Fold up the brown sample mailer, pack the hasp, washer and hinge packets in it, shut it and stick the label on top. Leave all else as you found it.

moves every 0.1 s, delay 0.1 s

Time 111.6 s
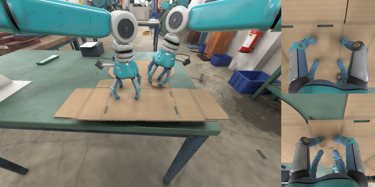C540 R517560344471596501431480431043t500472623i527500623m500528623r472500623e581497291 L490565327501600499431501572082t500548624i547500623m500453623r453500623e428498291 E500540

R513484499500500502500 Lm500497501
R515487500t500501500
R516491501
R518494500e515494498
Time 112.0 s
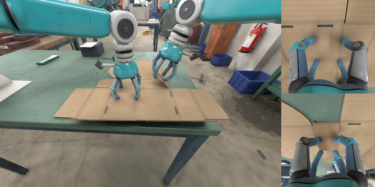C540 R523554344469595501431478431043t500472623i527500623m500529623r471500623e588495291 L490565327501600500431501572082t500548624i547500623m500453623r453500623e428498291 E500540

R520495500 Lr505500500
R522480500499500497500r502500500
R521459500499500495500r502500500 Li504500501
R512461501500500496500
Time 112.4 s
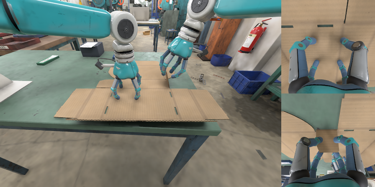C540 R531547343471596501431480431042t500473623i527500623m500528623r472500623e595488290 L490565327501600500431501572082t500548624i547500623m500453623r453500623e427498291 E500540

R504483500
hold
hold
Lm500496500r504500500
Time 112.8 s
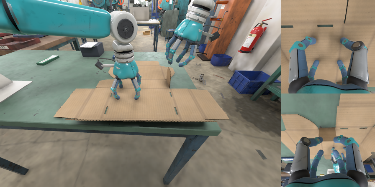C540 R533540343474596500430481431042t500473623i527500623m500528623r472500623e596486291 L490565327501600499431501572082t500548624i547500623m500453623r453500623e427498291 E500540

hold
R500500501
R500500502
hold
hold
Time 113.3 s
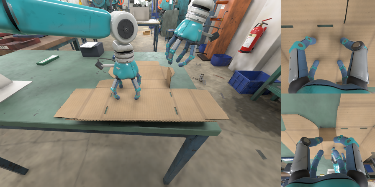C540 R533540344474596500430481431042t500473623i527500623m500528623r473500623e596486291 L490565327501600500431501572082t500548624i547500623m500453623r453500623e428498291 E500540

R502493483506501496500
R504487464512501492500
R504486454514501490500e531484489 L497512496
R501488450515502489500
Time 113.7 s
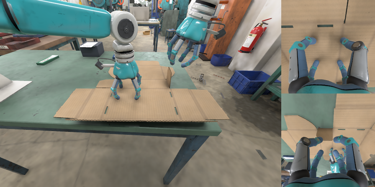C540 R535537334481598512429495430042t500473623i527500623m500528623r473500623e606482288 L490565327501600500431501572082t500548624i547500623m500453623r453500623e428498291 E500540

R497490447514501489500 Lm500496501
R493492448512501491500 Li504500502
R491495450510501493500
R487497454507501495500 Li505500502r503500501
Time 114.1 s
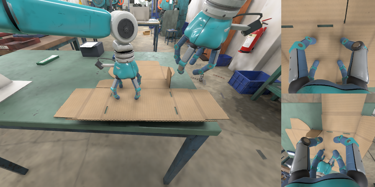C540 R534533312496595532428520433042t500473623i527500623m500528623r473500623e607479288 L490565327501600500431501572082t500548624i547500623m500453623r453500623e428498291 E500540

R482501457504500497500
R475512457
R470523457 Li505500501m500495501
R470531464
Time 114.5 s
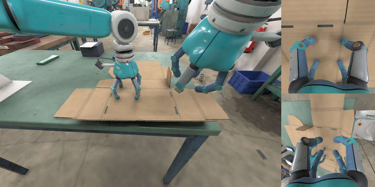C540 R526537293500593538429527435042t500473623i527500623m500528623r473500623e593487292 L490565327501600500431501572082t500548624i547500623m500453623r453500623e428498291 E500540

R476533475
R487531489
R496526500 Lr503500500
R500520507
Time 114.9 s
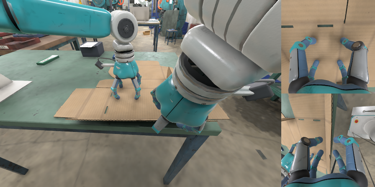C540 R518550285500593537429526435042t500473623i527500623m500528623r473500623e584497291 L490565327501600500431501572082t500548624i547500623m500453623r453500623e428498291 E500540

R500513510
R500502512 Lm500495500
R500494513 Li506500501
R500490515
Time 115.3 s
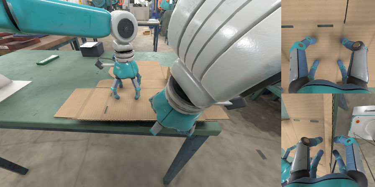C540 R518554289500593537429526435042t500473623i527500623m500528623r473500623e586496291 L490565327501600499431501572082t500548624i547500623m500453623r453500623e428498291 E500540

R501490515 Lr502500500
R501491515
R500493514
R500494514
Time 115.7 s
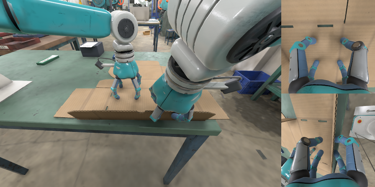C540 R518551295500593537429526435043t500473623i528500623m500529623r473500623e587493292 L490565327501600499431501572082t500548624i547500623m500453623r453500623e428498291 E500540

R500496515
R500498517499500500500 Lm500494501
R500500518497500500500m500498499
R500501519496500500500i498500500
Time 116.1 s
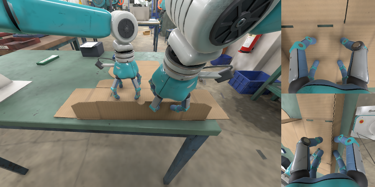C540 R518550301500593535429525434043t500473623i530500623m500529624r473500623e588491292 L490565327501600499431501572082t500548624i547500623m500453623r453500623e428498291 E500540

R501502519495500500500i497500499m500497499 Li506500501r502500501
R501504518494500500500i496500499
R501506516495500500500m500496499 Li507500500
R500506512496500500500i495500499 Lm500494500
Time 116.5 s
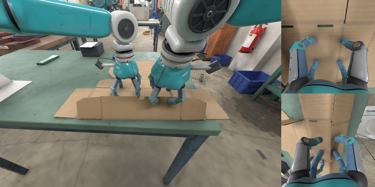C540 R518551308500596528429519432043t500473623i530500623m500529623r473500623e589490292 L490565327501600500431501572082t500548624i547500623m500453623r453500623e428498291 E500540

R500505508497500500500
R500503505i495500499
Rm500497500
Ri495500499
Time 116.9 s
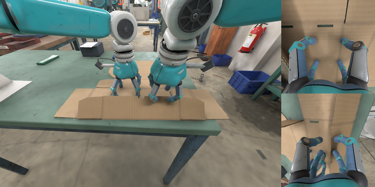C540 R518553310500597524429517432042t500473623i529500623m500528623r473500623e589491292 L490565327501600500431501572082t500548624i548500623m500453623r453500623e427498291 E500540

hold
Ri495500499 Li507500501r501500500
Ri495500499
hold
hold
Ri495500499 Lm500494501
Li507500502
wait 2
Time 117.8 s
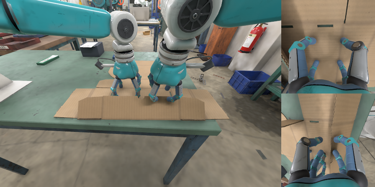C540 R518553310500597524429517432042t500473623i528500623m500528623r473500623e589491292 L490565327501600500431501572082t500548624i547500623m500453623r453500623e428498291 E500540

hold
Rm500498499 Lm500493501r501500501
Ri495500499
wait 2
Rm500499500 Li508500501
R500501502500500500500
Rm500500501
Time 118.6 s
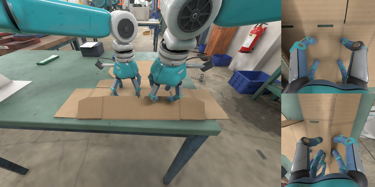C540 R518553310500597524429517432041t500473623i528500623m500527623r473500623e589491292 L490565327501600500431501572082t500548624i547500623m500453623r453500623e428498291 E500540

hold
Lm500493500
Li508500500
Rm500501500 Lr501500500
Lr500500499
R500500500 Lm500493500r500500499
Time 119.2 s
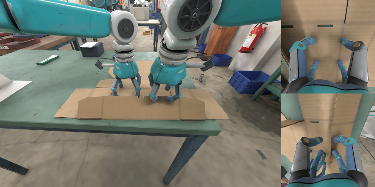C540 R518553310500597524429516432041t500473623i527500623m500527623r473500623e589491292 L490565327501600500431501572082t500548624i547500623m500452623r453500623e428498291 E500540

R499497495502500500500 Lr500500501
R499495491503500500500i496500499 Lr500500501
Li508500501
R500499498501500500500i498500499
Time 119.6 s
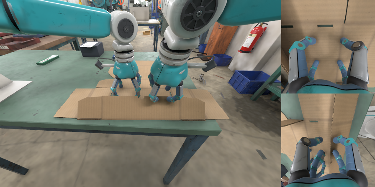C540 R518552308500597526429518432041t500473623i525500623m500527623r473500623e589490292 L490565327501600500431501572082t500548624i547500623m500452623r453500623e428498291 E500540

hold
Ri499500500 Lm500493501
Ri501500500
R500499498501500500500
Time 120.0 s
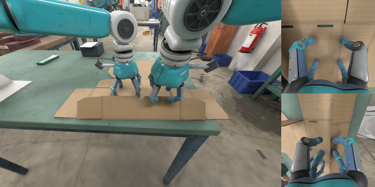C540 R518552308500596527429519432041t500473623i525500622m500527623r473500623e589490292 L490565327501600500431501572082t500548624i547500623m500452623r453500623e427498291 E500540

R499496489503500500500 Li509500502
R499494481504500500500i502500501
R499497478504500500500
R499500479503500500500i502500501 Li509500501
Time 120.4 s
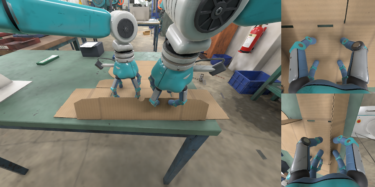C540 R518550301500595532429522434041t500473623i527500623m500527623r473500623e589491292 L490565327501600499431501572083t500548624i547500623m500452623r453500623e428498291 E500540

R499501482502500500500
R500499486501500500500
R500490492 Lm500494500r499500500
R500482498499500500500
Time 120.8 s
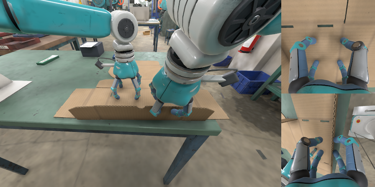C540 R518549295500594534429524434042t500473623i528500623m500528623r473500623e588492292 L490565327501600499431501572083t500548624i547500624m500452623r453500623e428498291 E500540

R499478500497500500500 Li510500500
R502480499496500500500t500494500i506500500m500506500r494500500 Lm500495500
R511489495494500500500t500489500i511500500m500511500r489500500
R523497489492500500500i510500500m500510500
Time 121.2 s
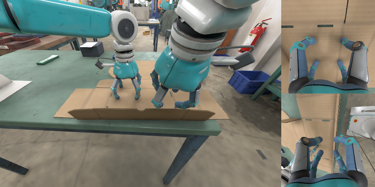C540 R520542293500596528429520433051t500468623i532500623m500532623r469500623e591487292 L490565327501600499431501572083t500548624i547500623m500451623r452500623e428498291 E500540

R538500482489500500500
R553500475486500500500 Lr499500501
R566500470483500500500
R564500470483500500500 Lm500496501
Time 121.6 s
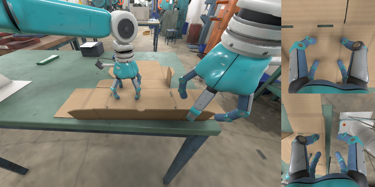C540 R542542283500600509429506430063t500462623i538500623m500538623r462500623e613485283 L490565327501600499431501572083t500548624i547500623m500451623r453500623e428498291 E500540

R538500482490500500500
hold
hold
R499499501
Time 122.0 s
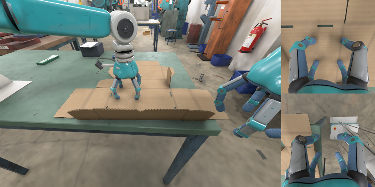C540 R551542278500600500429500430063t500462623i538500623m500538623r462500623e623482276 L490565327501600500431501572083t500548624i547500623m500452623r453500623e428498291 E500540

L497509496t500496499i499500500m500503500r505500500
L497500496i496500500m500504500
L499492491t500495500i495500500m500505500
L506490477501499501500t500496500i495500500m500505500r505500500
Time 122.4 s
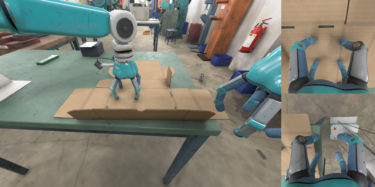C540 R551542278500600500429500430063t500462623i538500623m500538623r462500623e623482275 L489564325500600499431501572076t500544623i545500623m500454623r456500623e426497290 E500540

L512493463t500499500i498500500m500502500r502500500
L513498456t500491499i487500498m500513498r513500498
R500501499 L512499462500499500500t500499500i499500500m500501500r501500500
R501508497 L507502478i500500501m500501500
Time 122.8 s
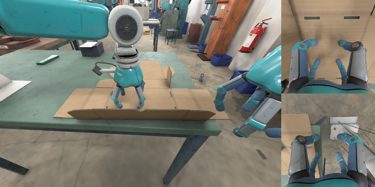C540 R551542278500600500429500430063t500462623i538500623m500538623r462500623e623482276 L494563309500600500430500571062t500538623i537500622m500462622r463500622e425499290 E500540

R501515496t500499500i501500500m500501500r499500500 L502507493i504500501r496500501
R500518497 L500512499r498500500
R500520498 L500513500
R501523499t500499500i501500500m500501500r499500500 L500511499r499500500
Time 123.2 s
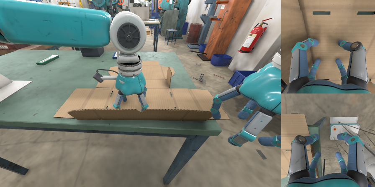C540 R552550277500600500429500430065t500461623i539500623m500539623r461500623e623487275 L495565308500600500430500571068t500541623i541500622m500459622r460500623e425501289 E500540

R502521503t500496500i504500500m500504500r496500500
R503512509 Lr499500501
R504503515i503500500m500503500r497500500
R504499519t500499500 Lm500499501
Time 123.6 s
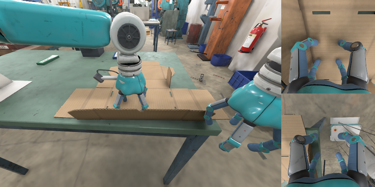C540 R553556280500600500429500430071t500457623i542500623m500542623r458500623e623490274 L495565308500600500430500571068t500541623i541500622m500460622r460500622e425501289 E500540

R503499523t500497500i503500500m500503500r496500500 Lm500499502
R502499527i503500500m500503500r495500500 Li500500502r498500502
R499499528t500496500i504500500m500504500r494500500
R491499526r494500500 Lm500498502
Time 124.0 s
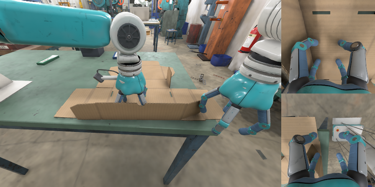C540 R553556291500600500429500430077t500455623i545500623m500545623r456500623e622488275 L495565308500600500430500571068t500541623i541500623m500460623r460500623e425501289 E500540

R482499522 Li499500502m500498502
R475499516r495500499 Lr497500501
R473499509t500502500i498500500m500498500r500500499
R478499505t500508500i489500499m500489499r511500499 Lr497500501
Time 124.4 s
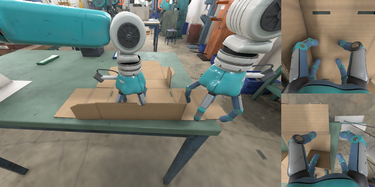C540 R544556298500600500429500430079t500453623i546500623m500546623r453500623e613490282 L495565308500600499430501571068t500541623i541500623m500460623r460500623e425501289 E500540

R484500502t500516498i477500496m500477496r524500496
R488500501t500501500i500500501m500500501r501500500 Lm500497501r496500501
R489499501t500502500i500500501m500500501r501500501
R488499502t500499501 Li500500501
